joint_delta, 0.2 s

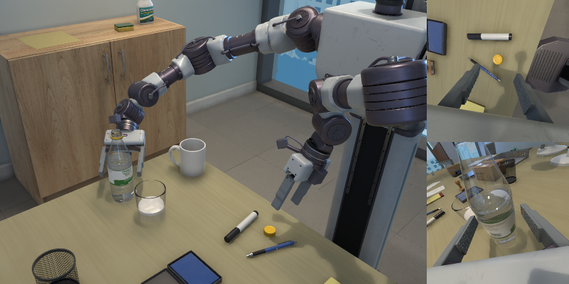R joints 42 63 -61 65 -18 46 -129, 605 -381 826, 60 73 -31, 77 -64 -1, 91. L joints 99 6 -114 136 -68 -30 124, 372 6 836, 28 -19 -94, -96 2 -29, 70. Torso joints 669. Camera 1041 454 1458, -59 -63 -50, -74 67 3

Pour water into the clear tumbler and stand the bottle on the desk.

R474548516521509530511513 L500500500500500500501500
